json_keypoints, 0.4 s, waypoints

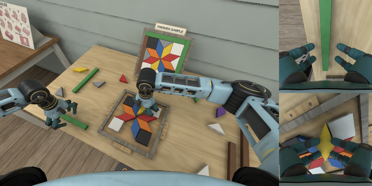R 399 -26 36, 1 -1 -100, -73 -68 0, 21, tips 19 -18 109, 19 18 109, -19 18 109, -19 -18 109. L 350 353 32, 0 0 -100, 91 -41 0, 48, tips 19 32 117, 19 -32 116, -19 -32 116, -19 32 117. Base. Head 0 55. Camera 125 2 568, 57 0 -82, 0 -100 0
{"right": {"points": [398.4, -24.9, 155.8, 414.1, -11.7, 35.8, 384.3, -39.3, 35.8], "thumb": [18.5, -18.4, 109.0], "index": [18.6, 18.4, 109.3], "middle": [-18.6, 18.1, 108.7], "ring": [-18.6, -18.3, 108.6]}, "left": {"points": [350.7, 353.4, 151.6, 381.4, 339.2, 31.5, 319.2, 367.2, 31.7], "thumb": [18.6, 32.4, 116.6], "index": [18.6, -32.0, 116.4], "middle": [-18.6, -32.1, 116.4], "ring": [-18.6, 32.1, 116.6]}, "base": [0.0, 0.0, 0.000], "head": [0.000, 0.960]}

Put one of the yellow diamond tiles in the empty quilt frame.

{"right": {"points": [395.8, -25.0, 147.8, 405.7, -16.8, 27.8, 387.2, -34.7, 27.8], "thumb": [18.5, -15.3, 106.9], "index": [18.6, 13.5, 106.4], "middle": [-18.6, 13.2, 105.2], "ring": [-18.6, -14.1, 106.0]}, "left": {"points": [349.6, 351.1, 140.9, 374.3, 339.9, 21.0, 325.5, 361.9, 20.9], "thumb": [18.6, 24.6, 108.8], "index": [18.6, -25.1, 109.1], "middle": [-18.6, -25.2, 109.1], "ring": [-18.6, 25.2, 109.3]}}
